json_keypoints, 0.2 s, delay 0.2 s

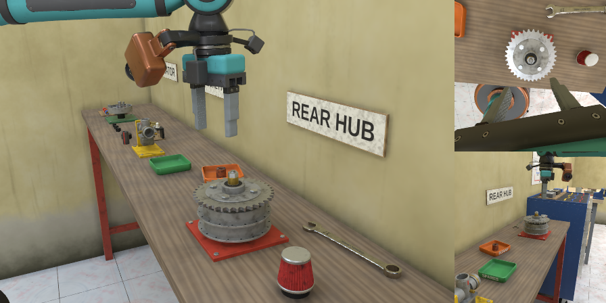R 582 -173 218, 0 0 -100, 45 -89 0, 70. Camera 421 -840 385, 25 92 -30, 96 -27 -3
{"arm": {"points": [581.8, -172.7, 338.0, 561.8, -132.8, 217.9, 602.1, -213.0, 218.1]}}

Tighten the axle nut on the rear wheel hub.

{"arm": {"points": [526.8, -180.0, 388.3, 506.9, -140.2, 268.2, 547.1, -220.4, 268.5]}}
